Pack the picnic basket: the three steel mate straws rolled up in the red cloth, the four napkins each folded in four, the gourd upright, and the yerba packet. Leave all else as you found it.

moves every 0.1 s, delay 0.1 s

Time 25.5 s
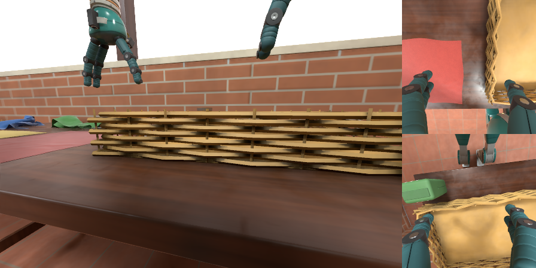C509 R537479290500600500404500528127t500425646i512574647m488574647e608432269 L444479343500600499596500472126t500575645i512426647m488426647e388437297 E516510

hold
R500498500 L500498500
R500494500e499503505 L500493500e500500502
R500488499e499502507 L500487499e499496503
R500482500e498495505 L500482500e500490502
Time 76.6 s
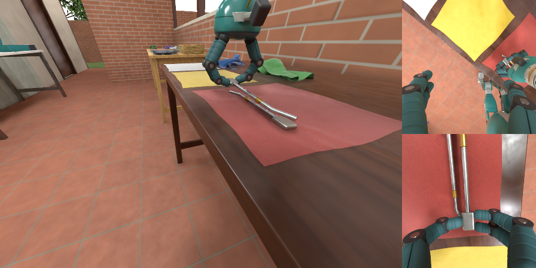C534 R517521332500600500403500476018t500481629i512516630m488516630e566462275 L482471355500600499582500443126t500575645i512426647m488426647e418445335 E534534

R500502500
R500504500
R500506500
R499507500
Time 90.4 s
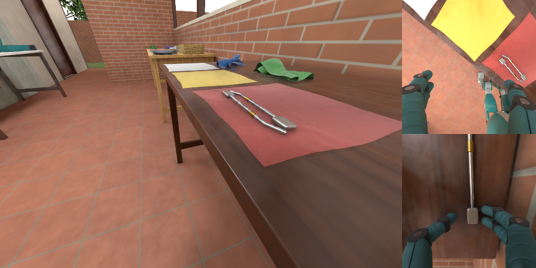C534 R699523205500600500592500539045t500469645i512530646m488531647e628456184 L482471355500600499582500443126t500575645i512426647m488426647e418445335 E534534

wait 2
Rt500504500i500495500m500495500
hold
Rt500504500i500495500m500495500
Rt500504500i500495500m500495500
Rt500504500i500495500m500495500
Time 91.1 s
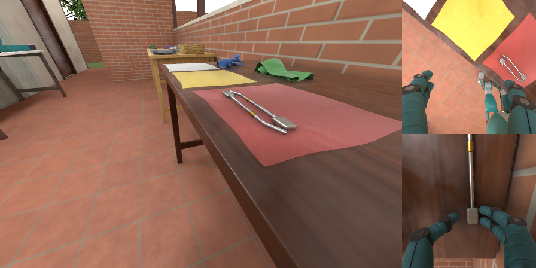C534 R699523205500600500592500539037t500473645i512526646m488527647e628456184 L482471355500600499582500443126t500575645i512426647m488426647e418445335 E534534

Rt500504500i500495500m500495500
Rt500504500i500495500m500495500
Rt500504500i500495500m500495500
Rt500504500i500495500m500495500
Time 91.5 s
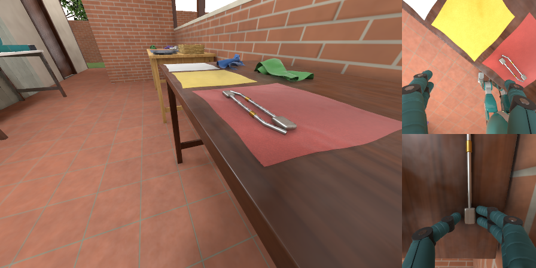C534 R699523205500600500592500539027t500477645i512520647m488521647e628456184 L482471355500600499582500443126t500575645i512426647m488426647e418445335 E534534

Rt500504500i500495500m500495500
Rt500499500i500499500m500495500
R500501500m500495500
Rt500503499i500497499m500498499
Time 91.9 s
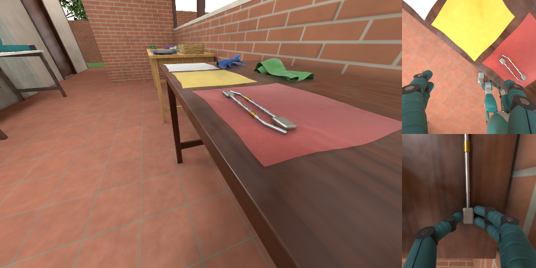C534 R699523205500600500592500539020t500480645i512517647m488517647e628456184 L482471355500600499582500443126t500575645i512426647m488426647e418445335 E534534

Rt500508497i500495498m500498498
Rt500511497i500493498m500496498
R500501500m500495498
Rt500508498
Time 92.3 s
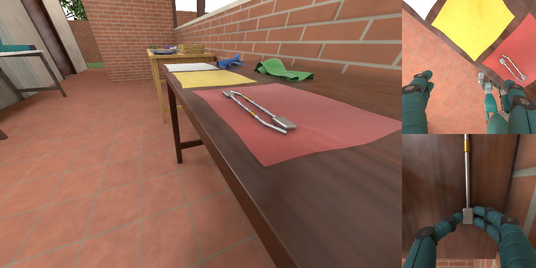C534 R699524205500600500592500539018t500481645i512516646m488516646e628456184 L482471355500600499582500443126t500575645i512426647m488426647e418445335 E534534

Ri500493498
Rm500494498
hold
R500502500
hold
R500501500
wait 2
R499496500
R499492500
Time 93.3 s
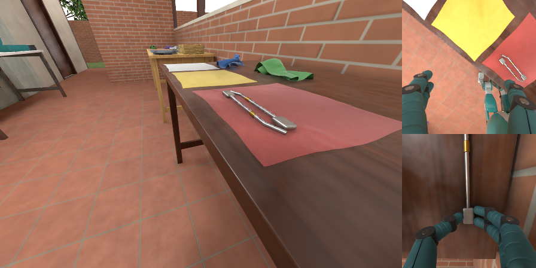C534 R699524205500600500592500539018t500481645i512516646m488516646e628456184 L482471355500600499582500443126t500575645i512426647m488426647e418445335 E534534

R499489499
R498488499
R498488499
R498489500
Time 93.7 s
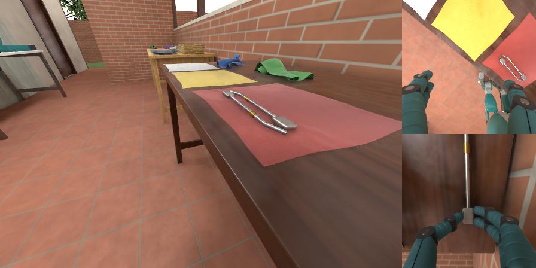C534 R699519205500600500592500539018t500481645i512516647m488516646e628453182 L482471355500600499582500443126t500575645i512426647m488426647e418445335 E534534

R499493500
hold
hold
R497491499500499500500
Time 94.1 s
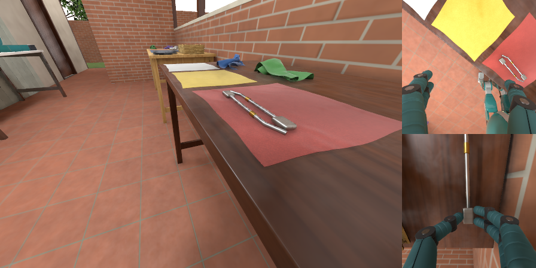C534 R698516205500600500592500539018t500481645i512516647m488516646e628452181 L482471355500600499582500443126t500575645i512426647m488426647e418445335 E534534

R494480499500497500500
R490469500500496500500
R487462501500494500500
R482462502500493500500
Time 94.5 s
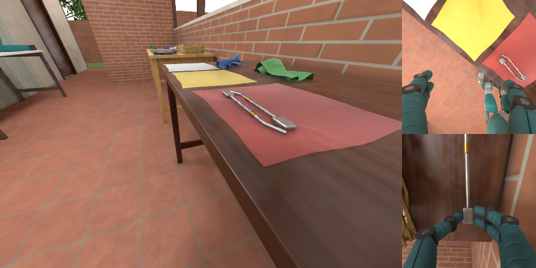C534 R696508205500600500590500543018t500481645i512516647m488516646e626448177 L482471355500600499582500443126t500575645i512426647m488426647e418445335 E534534

R477467504500491500500
R473476508500487500500
R470485512500485501500
R468490517500484501500
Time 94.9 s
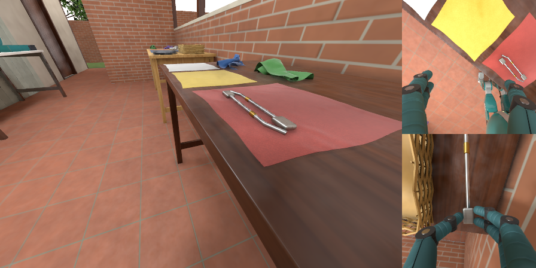C534 R686494207501600500583499556018t500481645i512516647m488516646e622441168 L482471355500600499582500443126t500575645i512426647m488426647e418445335 E534534

R466491522501484500500
R464492525501485500500
R464493526500486501500
R465495527500486501500
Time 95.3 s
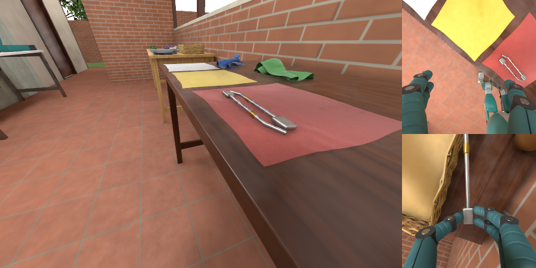C534 R671490216501600500567499574018t500481645i512516647m488516646e618437162 L482471355500600499582500443126t500575645i512426647m488426647e418445335 E534534

R466496527500485501500
R466497528500485501500
R467498529500485500500
R468499530500484500500
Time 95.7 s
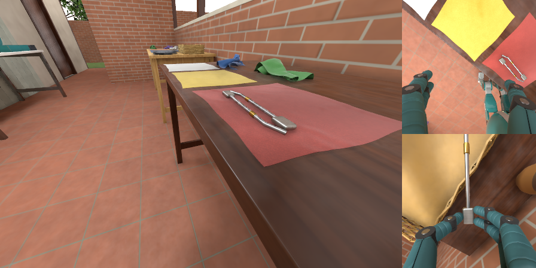C534 R656488228500600500549500587018t500481645i512516647m488516646e618437163 L482471355500600499582500443126t500575645i512426647m488426647e418445335 E534534

R469500530500484501500
R471500532500484501500
R472500533500484501500e509503523
R472500534500483501500t500508497m500495499
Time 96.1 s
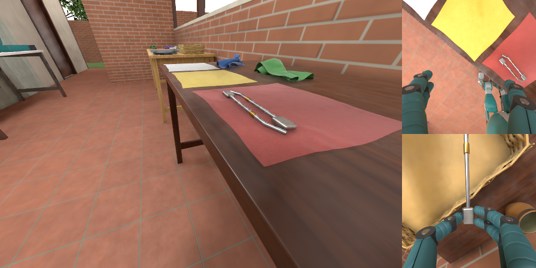C534 R642488241500600500526500596018t500481645i512516647m488516646e622439170 L482471355500600499582500443126t500575645i512426647m488426647e418445335 E534534

R472499534501483500500
R473501534501484500500
R474500536500484500500
R474500536500483500500
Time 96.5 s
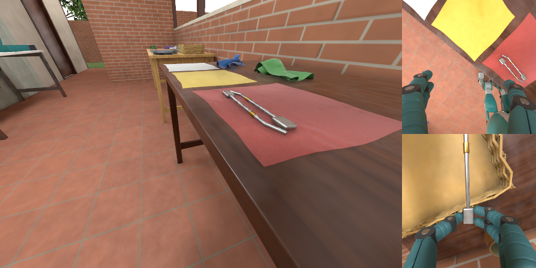C534 R629488256500600500501500600018t500481645i512516647m488516647e626441182 L482471355500600499582500443126t500575645i512426647m488426647e418445335 E534534

R474500536500483500500
R474500536500484500500
R474500536500483500500
R475500535501483500500e496500538
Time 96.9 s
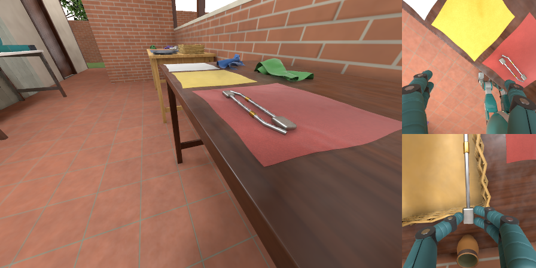C534 R618488272500600500475500597018t500481645i512516647m488516647e628444200 L482471355499600499582500443126t500575645i512426647m488426647e418445335 E534534

R474500534501484500500
R473499532500484500500
R473500531500484500500
R473500531500484500500
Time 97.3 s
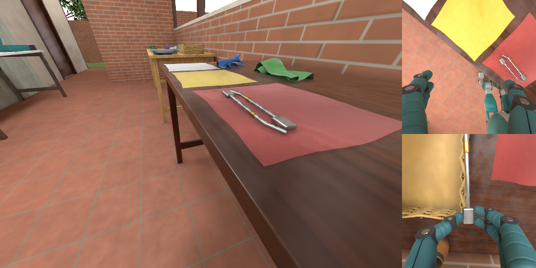C534 R606487287500600500451500587018t500481645i512516647m488516647e625445217 L482471355500600499582500443126t500575645i512426647m488426647e418445335 E534534

R472500529500483500500
R471500527501483500500
R470500526501484500500
R468501524500484500500e483497529
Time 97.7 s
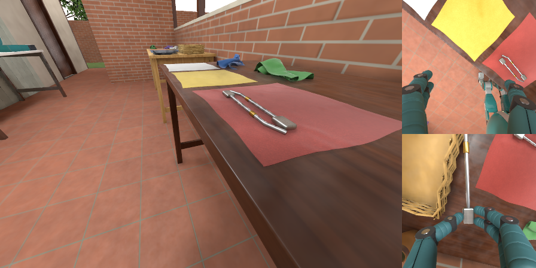C534 R594488300500600500431500572018t500481645i512516647m488516647e620446232 L482471355500600499582500443126t500575645i512426647m488426647e418445335 E534534

R467502524500483500500
R466503524500483500500
R464505523500484500500
R463506522501484500500
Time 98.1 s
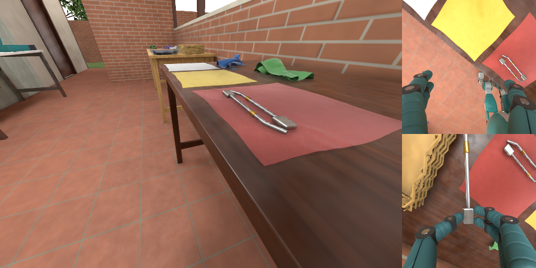C534 R579488311500600500415500552018t500481645i512516647m488516647e611446246 L482470355500600499582500443126t500575645i512426647m488426647e418445335 E534534

R462506522501483500500
R462507521500483500500
R461509519500484500500e471501525
R461510518500484500500e471501522
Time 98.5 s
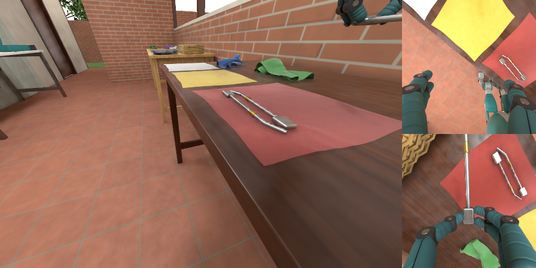C534 R562491321500600500404500529018t500481645i512516647m488516647e600447258 L482470355500600499582500443126t500575645i512426647m488426647e418445335 E534534

R462510516501483500500e471503521
R463512514501483500500e473505517
R464512513500484500500
R465513511500484500500
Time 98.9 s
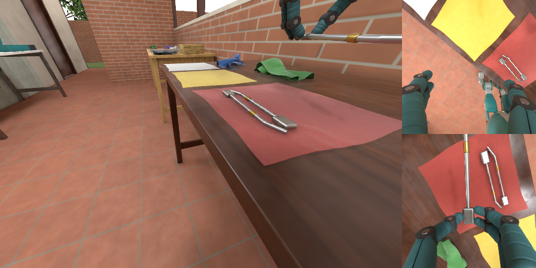C534 R545496328500600500400500504018t500481645i512516647m488516647e587449267 L482471355500600499582500443126t500575645i512426647m488426647e418445335 E534534

R465515508500484500500
R465518506501488500500
R466522504501494501500
R470529502500496501500
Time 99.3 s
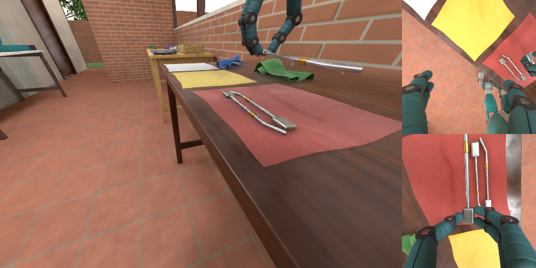C534 R530503332500600500402500481018t500481645i512516647m488516647e575452273 L482471355499600499582500443126t500575645i512426647m488426647e418445335 E534534

R475533501500497500500
R486530501e490513503
R496523500
R501513500
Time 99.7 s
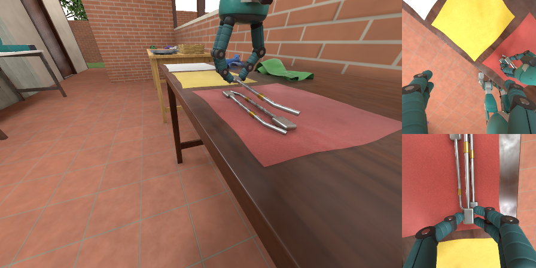C534 R519516333500600500403500477018t500481645i512516647m488516647e567459275 L482471355500600499582500443126t500575645i512426647m488426647e418445335 E534534

hold
hold
hold
R500501500t500504499i500496499m500497499
Rt500499500i500499500m500499500
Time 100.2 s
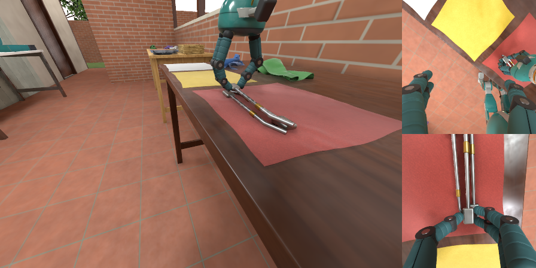C534 R519519333500600500403500477018t500481645i512516647m488516647e567461275 L482471355500600499582500443126t500575645i512426647m488426647e418445335 E534534

R499501500t500498500i500502500m500502500
Rt500498500i500503500m500503500
R500500500t500497500i500504500m500504500
Ri500505500m500505500
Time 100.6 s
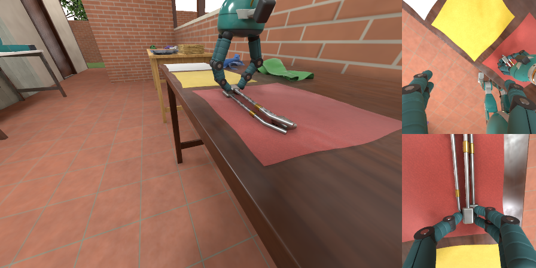C534 R519520333500600500403500477022t500479645i512518647m488518647e567461275 L482471355500600499582500443126t500575645i512426647m488426647e418445335 E534534

hold
hold
hold
hold
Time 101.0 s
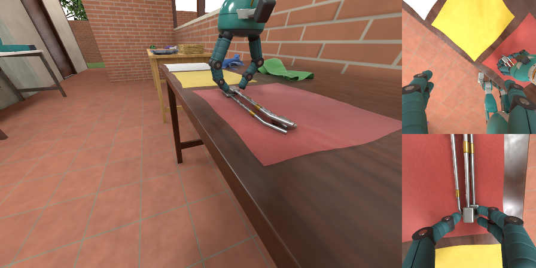C534 R519520333500600500403500477029t500477645i512523647m488522647e567461275 L482471355500600499582500443126t500575645i512426647m488426647e418445335 E534534

R500489500
R501477499500499500500t500499500m500501500
R503465496
R506457491t500498500i500501500m500502500
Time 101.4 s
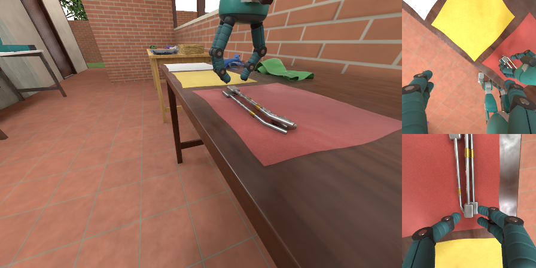C534 R519513332500600500403500476030t500476645i512523647m488523647e568458275 L482471355500600499582500443126t500575645i512426647m488426647e418445335 E534534

R511457483499499500500m500501500
R516463474499498500500i500502500m500501500e527478489
R520470467
R522475463500499500500t500499500m500501500
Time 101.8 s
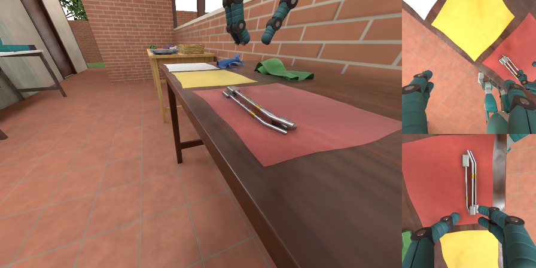C534 R525495323500600500403500475033t500474645i512524647m488524647e576449272 L482471355500600499582500443126t500575645i512426647m488426647e418445335 E534534

R523481461499499500500
R523485461499499499500e534484477
R520491467e528482478
R514494476499499500500e520490484
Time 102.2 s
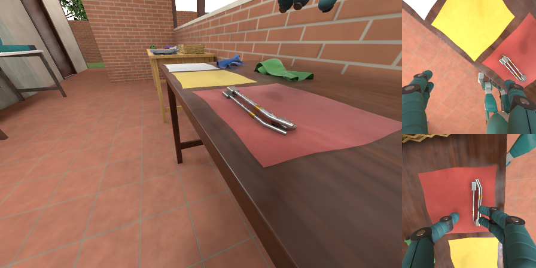C534 R535487307501600501404501473035t500474645i512525647m488525647e591444263 L482471355500600499582500443126t500575645i512426647m488426647e418445335 E534534

R507498488
hold
R500500500
hold
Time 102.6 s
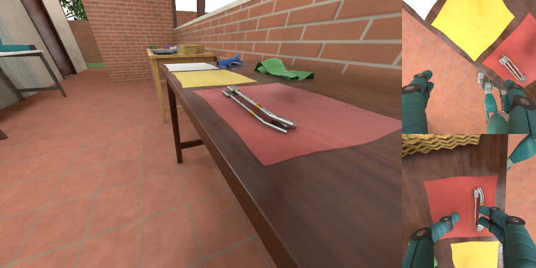C534 R538486302500600500404500473035t500474645i512525647m488525647e597441258 L482470355500600499582500443126t500575645i512426647m488426647e418445335 E534534

hold
B500502498
B500505495
B499508492
B499511490
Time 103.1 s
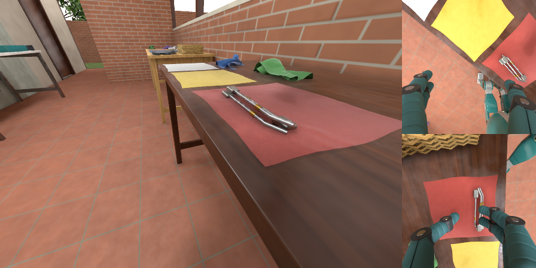C534 R538486302500600500404500473035t500474645i512525647m488525647e597441259 L482470355500600499582500443126t500575645i512426647m488426647e418445335 E534534

B499515486
B499518483
B499521480
B499523478
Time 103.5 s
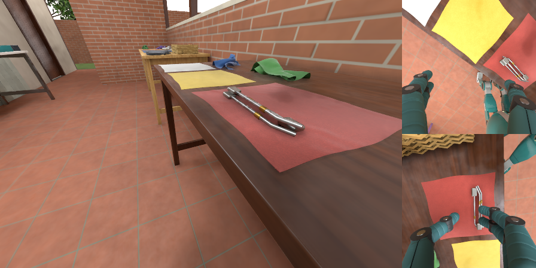C534 R538486302500600500404500473035t500474645i512525647m488525647e597441259 L482471355499600499582500443126t500575645i512426647m488426647e418445334 E534534

B499526475
B499528473
B499530470
B499533468
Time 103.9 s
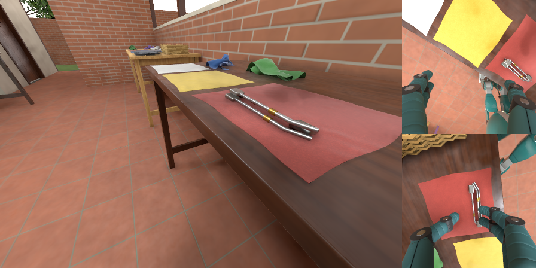C534 R538486302500600500404500473035t500474645i512525647m488525647e598441259 L482470355499600499582500443126t500575645i512426647m488426647e418445333 E534534

B499535467
B499536466
B499536465
B499537464
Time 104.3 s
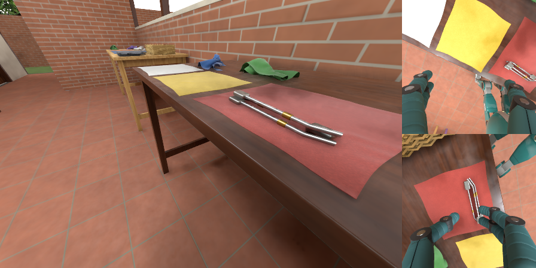C534 R538486302500600500404500473035t500474645i512525647m488525647e598441259 L482471355500600499582500443126t500575645i512426647m488426647e419445333 E534534

B499538463
B499539463
B499539463
B499538463
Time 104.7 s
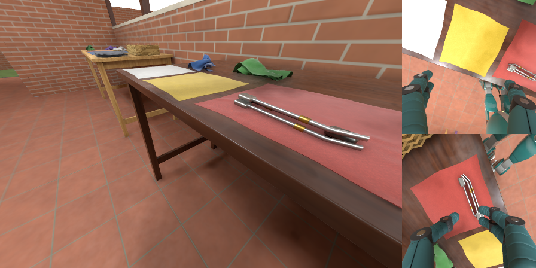C534 R538486302500600500404500473035t500474645i512525647m488525647e598441259 L482471355500600499582500443126t500575645i512426647m488426647e419445333 E534534

B498537464
B498536465
B499535466
B499534467
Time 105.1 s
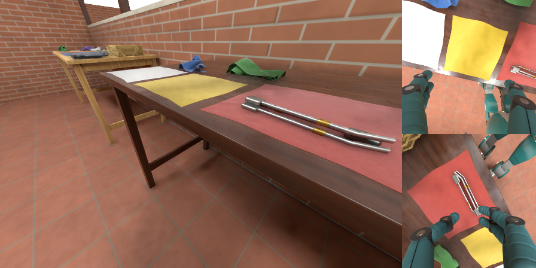C534 R538486302500600500404500473035t500474645i512525647m488525647e598441259 L482470355500600499582500443126t500575645i512426647m488426647e419445333 E534534

B499533468
B499531471
B499528473
B499525475
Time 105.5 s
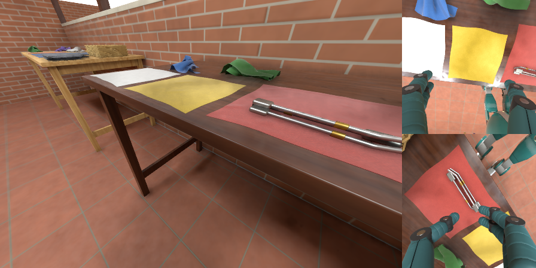C534 R538486302500600500404500473035t500474645i512525647m488525647e598441259 L482471355500600499582500443126t500575645i512426647m488426647e419445334 E534534

B499523477
B499521481
B499518484
B499514486
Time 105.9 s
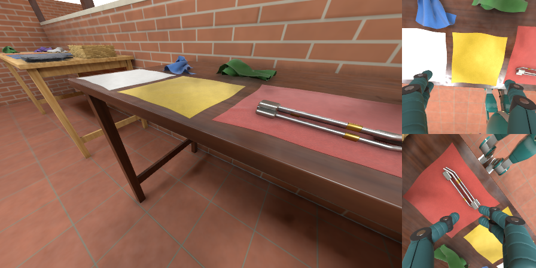C534 R538486302500600500404500473035t500474645i512525647m488525647e598441259 L482471355500600499582500443126t500575645i512426647m488426647e419445334 E534534

B499511489
B500508492
B500504495
hold
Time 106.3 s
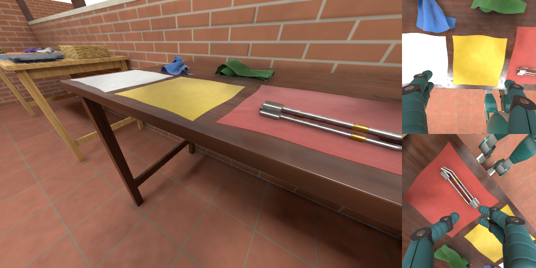C534 R538486302500600500404500473035t500474645i512525647m488525647e597441259 L482471355500600499582500443126t500575645i512426647m488426647e418445335 E534534

hold
hold
hold
hold
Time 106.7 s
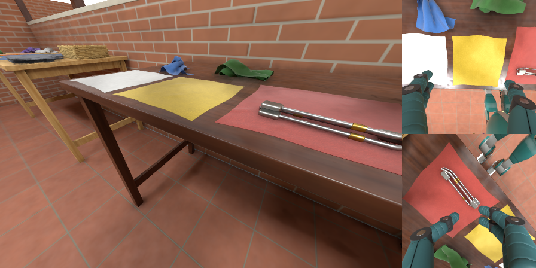C534 R538486302500600500404500473035t500474645i512525647m488525647e597441259 L482470355500600499582500443126t500575645i512426647m488426647e418445335 E534534

R500496500e499505502 L500495500e499496499
R500487499e497507504 L500486499e499488498
R500478499501500499500e494504504 L500478499501500499500e501483498
R500475500e493499502 L500475499e501481498
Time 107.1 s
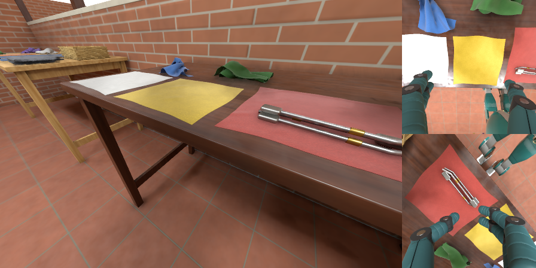C534 R537484302500600500404501473035t500474645i512525647m488525647e596445259 L482469354500600500582500443126t500575645i512426647m488426647e418445334 E534534

R500477500e492494500 L500477500e501479497
R500484500e493494497 L500484501e500479496
R500495501499500501500e495500497 L501495501499500501500e499486497
R500503501e497507500 L501502501
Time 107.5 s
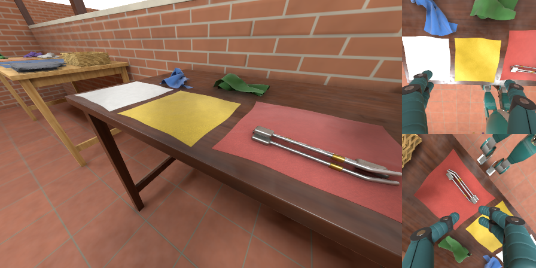C534 R537486301501600501404501473035t500474645i512525647m488525647e592454258 L481471353501600500582500443126t500575645i512426647m488426647e418447332 E534534

R501504500499500500500 L500504501
hold
hold
hold
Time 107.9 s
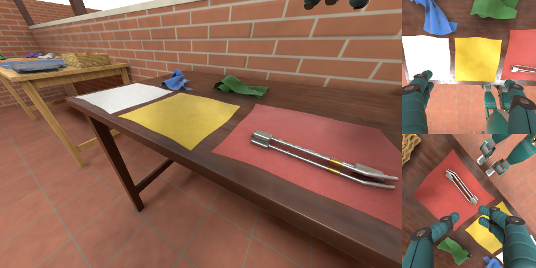C534 R537488301500600500404500473035t500474645i512525647m488525647e591457258 L481473353500600499582500443126t500575645i512426647m488426647e418447332 E534534

E491499
E467495
E435489
E407484
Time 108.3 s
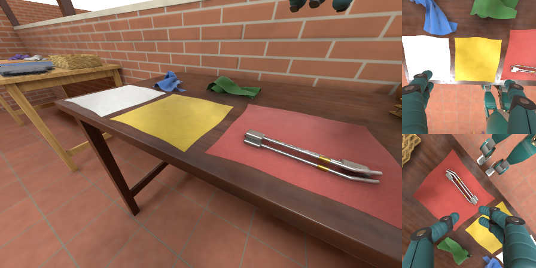C533 R531488303500600500406500465035t500474645i512525647m488525647e589457264 L472473351500600499586500450126t500575645i512426647m488426647e410447325 E530534

E394482
E401483
E427488
hold
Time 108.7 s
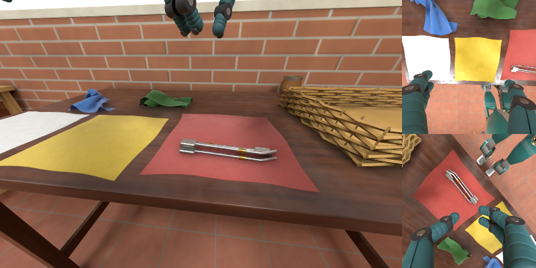C529 R498490309500600500429500430035t500474645i512525647m488525647e567458298 L424474328500600499600500490126t500575645i512426647m488426647e379449278 E506530

hold
hold
hold
hold
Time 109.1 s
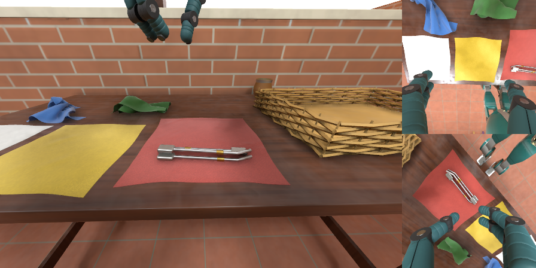C528 R490490308500600500436500423035t500474645i512525647m488525647e560459304 L415475320500600499600500500126t500575645i512426647m488426647e375449266 E500529

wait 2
R503500499500498500500 L506500499500497500500t500497501i500502501m500502501
R507501498500497500500e509495499 L513501497500493500500t500491503i500507502m500507502e502495502
R511502498500495500500e515490499 L520503495500489500500t500495500i500505500m500505500e503491502
R514502497500494500500e519488498 L524504493500486500500t500494499i500507499m500507499e504490503
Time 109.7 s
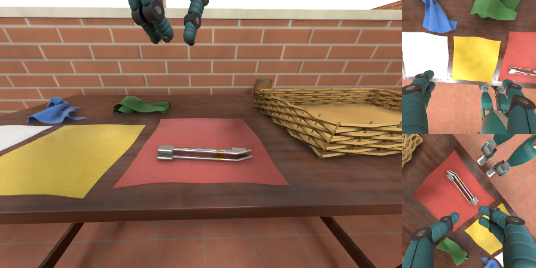C528 R493491307501600500439501421035t500474645i512525647m488525647e562458303 L419475319500600500600500507123t500570647i512430648m488430648e375449267 E500529

R515504496500493500500e521488497 L526507492500484500500t500496500i500499500m500499500e505491504
R513504497500493500500e519488497 L526507493500484499500t500492502i500506502m500506502e505492505
R513508496499494500500e518491497 L526510493500484499500t500497499i500506499m500506499e506498508
R513508496500494500500e517492496 L526511492500484500500t500493499i500509499m500509499e507501510
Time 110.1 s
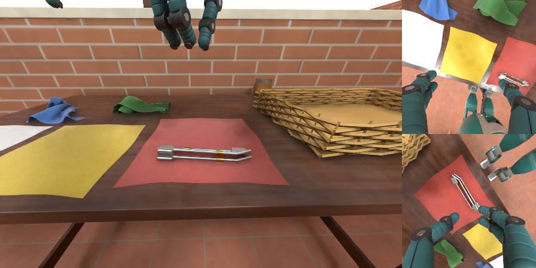C528 R499493306500600500447500415035t500474645i512525647m488525647e570453303 L430478316500600500595500531111t500563648i512435648m488435648e377444269 E500529

R512507496500493500500e516495496 L526512492500485500500t500494498i500507498m500507498
R511510496500493500500e512504498 L526514492500485499500t500493499i500510499m500510499
R511512496500493500500e512509499 L525516492499484499500t500494500i500511500m500511500
R510511497500493500500e512508498 L525516493500484500500t500494500i500512500m500512500
